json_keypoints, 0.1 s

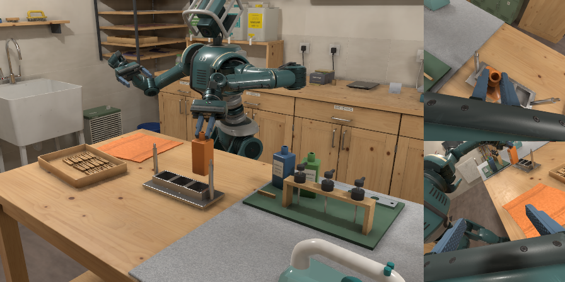R 393 -53 231, -36 87 -32, 93 31 -22, 110. L 332 647 179, 48 64 -60, 80 -60 -1, 21. Base. Camera 709 1738 565, -33 -88 -33, -94 35 -1
{"right": {"points": [436.4, -158.2, 269.6, 332.5, -73.1, 245.4, 453.1, -33.3, 217.2]}, "left": {"points": [274.3, 570.0, 251.4, 348.0, 634.7, 179.2, 315.0, 659.4, 179.5]}, "base": [0.0, 0.0, 0.000]}

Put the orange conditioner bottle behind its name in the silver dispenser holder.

{"right": {"points": [436.5, -158.5, 269.6, 332.6, -73.4, 245.4, 453.1, -33.6, 217.3]}, "left": {"points": [320.1, 544.8, 252.9, 391.2, 611.0, 180.7, 366.0, 630.6, 180.9]}, "base": [-0.1, 0.1, 0.000]}
